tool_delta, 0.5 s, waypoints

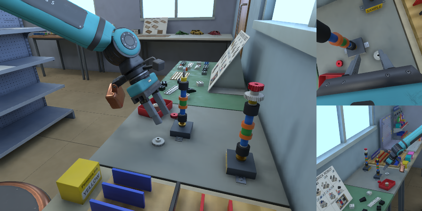R 4 268 500, 48 86 -19, -37 0 -93, 53. Camera 351, -1 43 90, 100 2 0

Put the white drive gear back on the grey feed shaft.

R476528534504500492500
